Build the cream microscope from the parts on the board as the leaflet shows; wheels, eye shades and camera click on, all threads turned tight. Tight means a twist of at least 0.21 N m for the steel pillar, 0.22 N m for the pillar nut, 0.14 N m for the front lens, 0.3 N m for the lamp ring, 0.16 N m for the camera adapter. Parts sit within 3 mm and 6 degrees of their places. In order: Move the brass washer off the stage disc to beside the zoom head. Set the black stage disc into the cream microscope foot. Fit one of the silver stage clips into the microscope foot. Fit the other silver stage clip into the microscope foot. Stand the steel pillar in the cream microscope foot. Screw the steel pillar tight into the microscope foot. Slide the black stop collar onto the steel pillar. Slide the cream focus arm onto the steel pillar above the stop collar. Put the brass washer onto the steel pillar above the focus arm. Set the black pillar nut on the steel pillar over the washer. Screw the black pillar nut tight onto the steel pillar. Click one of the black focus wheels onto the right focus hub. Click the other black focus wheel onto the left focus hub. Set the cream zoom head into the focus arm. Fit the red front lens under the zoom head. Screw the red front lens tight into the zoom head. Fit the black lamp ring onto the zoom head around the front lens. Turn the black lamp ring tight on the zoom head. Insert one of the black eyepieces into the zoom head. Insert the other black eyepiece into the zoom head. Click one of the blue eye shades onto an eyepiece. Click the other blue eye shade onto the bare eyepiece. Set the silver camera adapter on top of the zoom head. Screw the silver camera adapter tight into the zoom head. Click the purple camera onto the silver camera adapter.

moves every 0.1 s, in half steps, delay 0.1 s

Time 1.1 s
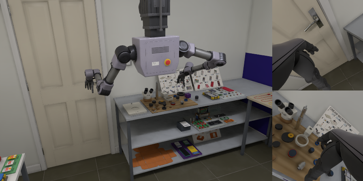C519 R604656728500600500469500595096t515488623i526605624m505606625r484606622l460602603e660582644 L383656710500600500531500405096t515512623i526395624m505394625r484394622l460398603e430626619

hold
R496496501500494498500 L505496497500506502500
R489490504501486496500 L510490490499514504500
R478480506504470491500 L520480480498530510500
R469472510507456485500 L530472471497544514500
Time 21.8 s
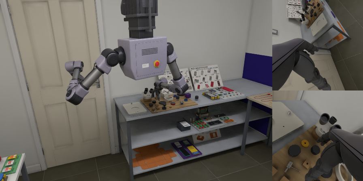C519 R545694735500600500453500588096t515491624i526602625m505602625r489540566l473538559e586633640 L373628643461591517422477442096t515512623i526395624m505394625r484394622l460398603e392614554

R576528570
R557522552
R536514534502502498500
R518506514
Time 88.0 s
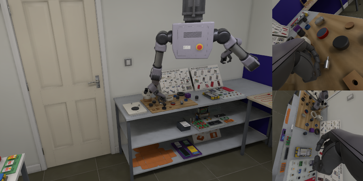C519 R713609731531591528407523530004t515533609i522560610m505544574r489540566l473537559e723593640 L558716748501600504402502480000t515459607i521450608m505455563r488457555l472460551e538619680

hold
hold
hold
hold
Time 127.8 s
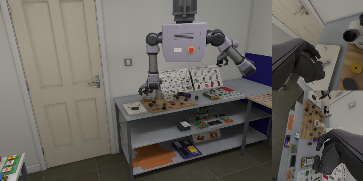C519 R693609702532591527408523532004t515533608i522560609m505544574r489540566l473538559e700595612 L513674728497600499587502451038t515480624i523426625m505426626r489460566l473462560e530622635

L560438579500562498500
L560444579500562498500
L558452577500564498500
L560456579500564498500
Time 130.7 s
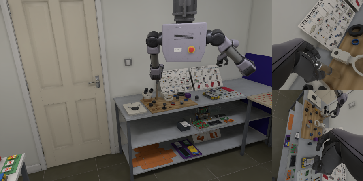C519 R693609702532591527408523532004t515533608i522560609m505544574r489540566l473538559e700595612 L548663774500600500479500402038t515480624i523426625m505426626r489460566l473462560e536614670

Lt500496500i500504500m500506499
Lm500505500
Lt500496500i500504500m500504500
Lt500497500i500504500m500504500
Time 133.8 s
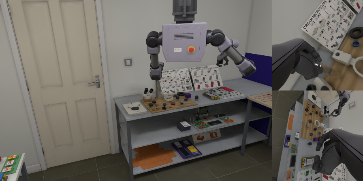C519 R693609702532591527408523532004t515533608i522560609m505544574r489540566l473538559e700595612 L547654774500600500481500402015t515468624i522439625m505436625r488457556l472460551e536614670

L486418497500490500500
L483414494500488500500
L479414494500486500500
L477414493498482500500
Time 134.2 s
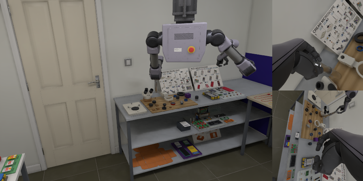C519 R693609702532591527408523532004t515533608i522560609m505544574r489540566l473538559e700595612 L543636772500600501490501401015t515468624i522439625m505436625r488457556l472460551e535613671

L469422490498476500500
L458428483500468500500
L449442480500462502500
L443452478498456502500
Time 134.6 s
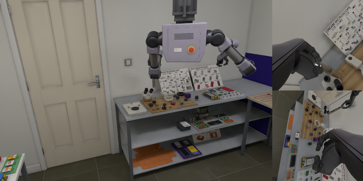C519 R693609702532591527408523532004t515533608i522560609m505544574r489540566l473538559e700595612 L535621769500600500513500401015t515468624i522439625m505436625r488457556l472460551e534612674

L441464478498454500500
L441472478500456500500
L439478478500454502500
L439484478498454502500
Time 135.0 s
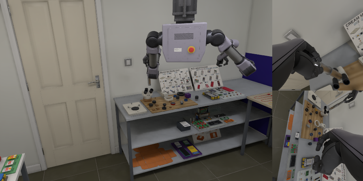C519 R693609702532591527408523532004t515533608i522560609m505544574r489540566l473538559e700595612 L522615763500600500545500411015t515468624i522439625m505436625r488457556l472460551e529612674

L439488478498456502500
L439494478500456502500
L439498478500454502500
L441500478500456500500
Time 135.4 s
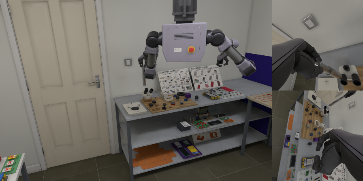C519 R693609702532591527408523532004t515533608i522560609m505544574r489540566l473538559e700595612 L509614758500600500573500431015t515468624i522439625m505436625r488457556l472460551e522612674

L439504480502454500500
L438508483504454501500t507462481i498520492m500522489
L439512490506458501500
L434516495510458500500
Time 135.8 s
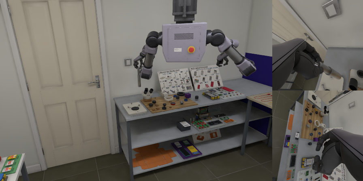C519 R693609702532591527408523532004t515533608i522560609m505544574r489540566l473538559e700595612 L496616754500600503591501459015t516468624i522439625m505437625r488457556l472460551e512611673

L434526495510456500500
L436538491509456498500
L450554484503464496500
L460564478496468499500
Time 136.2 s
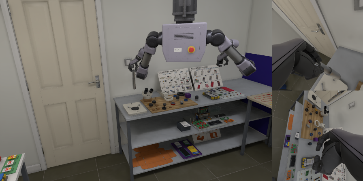C519 R693609702532591527408523532004t515533608i522560609m505544574r489540566l473538559e700595612 L482626752500600509599501490015t516468624i522439625m505437625r488457556l472460551e503610670

L471570474492472498500
L475570473490476498500
L479568473490480500500
L484564478492482500500
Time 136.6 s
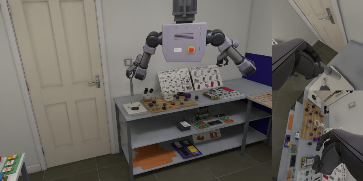C519 R693609702532591527408523532004t515533608i522560609m505544574r489540566l473538559e700595612 L477642746500600502600500509015t517468624i522439625m505437625r488457556l472460551e502611667

L491558486496488499500
L495544495
L498532500t504462481
L500518500500500500500
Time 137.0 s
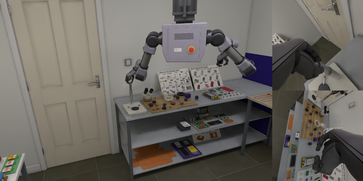C519 R693609702532591527408523532004t515533608i522560609m505544574r489540566l473538559e700595612 L475653744500600500599500514015t517468624i522439625m505437625r488457556l472460551e504612665

hold
L498498500
hold
hold
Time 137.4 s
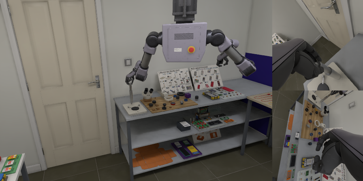C519 R693609702532591527408523532004t515533608i522560609m505544574r489540566l473538559e700595612 L475654744500600500599500514015t516468624i522439625m505437625r488457556l472460551e504612665

L500498502
L502502502500500502500
L502506502499500504500
L502508502
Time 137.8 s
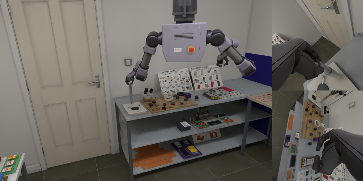C519 R693609702532591527408523532004t515533608i522560609m505544574r489540566l473538559e700595612 L475655744499600500599501514015t516468624i522439625m505437625r488457556l472460551e505613665

L500508502
L500506502
L500508500
L500512498
